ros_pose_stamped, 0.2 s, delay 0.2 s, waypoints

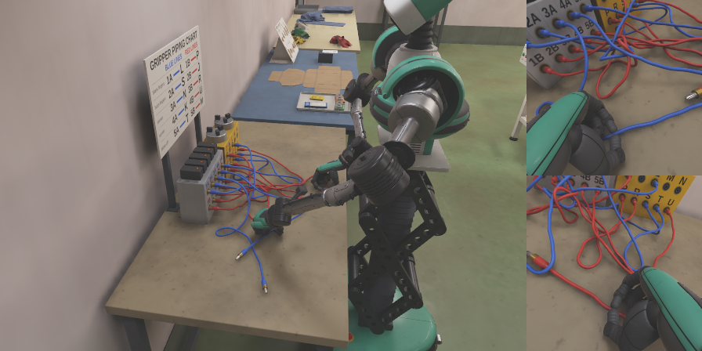R 238 -25 -4, 11 33 -94, 95 -30 1, 0, tips 18 38 107, 20 53 108, 7 45 63, -11 43 56, -22 42 50. L 379 228 -4, -18 -29 -94, -84 55 0, 0, tips 18 -36 106, 19 -54 108, 7 -44 74, -10 -40 66, -22 -39 60. Base. Camera 231 1204 818, 16 -84 -53, -98 -18 0
right_pose: {position: {x: 0.2385, y: -0.0253, z: -0.0035}, orientation: {x: -0.793, y: -0.584, z: -0.144, w: 0.101}}
right_gripper: {position: 0.0000}
right_thumb: {thumb_x: 0.0184, thumb_y: 0.0379, thumb_z: 0.1067}
right_index: {index_x: 0.0197, index_y: 0.0530, index_z: 0.1085}
right_middle: {middle_x: 0.0067, middle_y: 0.0454, middle_z: 0.0627}
right_ring: {ring_x: -0.0105, ring_y: 0.0433, ring_z: 0.0559}
right_little: {little_x: -0.0217, little_y: 0.0417, little_z: 0.0503}
left_pose: {position: {x: 0.3790, y: 0.2281, z: -0.0039}, orientation: {x: 0.468, y: -0.867, z: 0.084, w: 0.151}}
left_gripper: {position: 0.0000}
left_thumb: {thumb_x: 0.0180, thumb_y: -0.0363, thumb_z: 0.1065}
left_index: {index_x: 0.0188, index_y: -0.0538, index_z: 0.1084}
left_middle: {middle_x: 0.0065, middle_y: -0.0438, middle_z: 0.0743}
left_ring: {ring_x: -0.0102, ring_y: -0.0403, ring_z: 0.0661}
left_little: {little_x: -0.0217, little_y: -0.0390, little_z: 0.0596}
base: {forward: 0.0000, left: 0.0000, turn_left: 0.000}

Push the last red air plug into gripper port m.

right_pose: {position: {x: 0.2388, y: -0.0251, z: -0.0036}, orientation: {x: -0.793, y: -0.584, z: -0.139, w: 0.103}}
right_thumb: {thumb_x: 0.0192, thumb_y: 0.0497, thumb_z: 0.0999}
right_index: {index_x: 0.0211, index_y: 0.0426, index_z: 0.1018}
right_middle: {middle_x: 0.0067, middle_y: 0.0448, middle_z: 0.0619}
right_ring: {ring_x: -0.0103, ring_y: 0.0430, ring_z: 0.0556}
right_little: {little_x: -0.0218, little_y: 0.0424, little_z: 0.0499}
left_pose: {position: {x: 0.3771, y: 0.2289, z: -0.0061}, orientation: {x: 0.470, y: -0.866, z: 0.085, w: 0.150}}
left_gripper: {position: 0.0005}
left_thumb: {thumb_x: 0.0201, thumb_y: -0.0557, thumb_z: 0.0942}
left_index: {index_x: 0.0231, index_y: -0.0354, index_z: 0.0947}
left_middle: {middle_x: 0.0065, middle_y: -0.0437, middle_z: 0.0713}
left_ring: {ring_x: -0.0102, ring_y: -0.0403, ring_z: 0.0631}
left_little: {little_x: -0.0207, little_y: -0.0390, little_z: 0.0566}
base: {forward: 0.0000, left: -0.0005, turn_left: 0.000}
